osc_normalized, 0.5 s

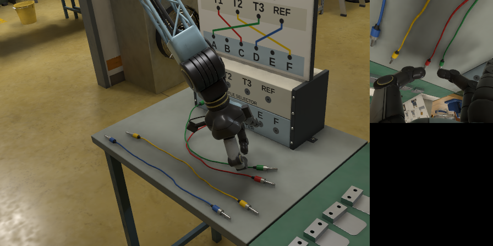R 755 -293 74, 27 -18 -94, 69 72 6, 25, tips 0 -25 158, 30 125 157, 0 23 160, -30 125 157. Camera 190 -979 735, 43 74 -52, 83 -55 -10

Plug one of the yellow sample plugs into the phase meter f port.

[-0.357, -0.196, -0.034, 0.004, -0.046, -0.724, 0.69, 0.000, 0.000, 0.000, 0.000, 0.000, 0.000, 0.000, -0.007, 0.001, 0.000, 0.000, 0.000]
